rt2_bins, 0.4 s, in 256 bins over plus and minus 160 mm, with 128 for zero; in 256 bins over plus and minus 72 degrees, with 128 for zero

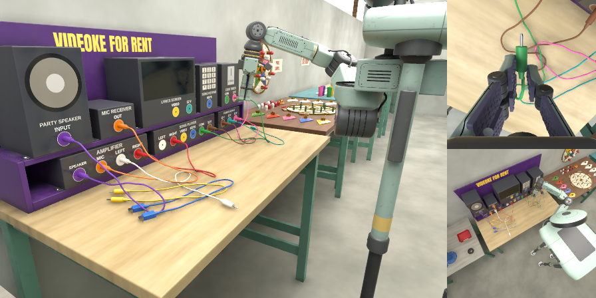R 659 -113 203, 12 8 -99, 49 -87 -1, 13. Base. Camera 102 976 369, 49 -82 -31, -86 -52 1

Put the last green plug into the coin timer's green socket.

0 164 65 124 129 128 90 255 128 128 128
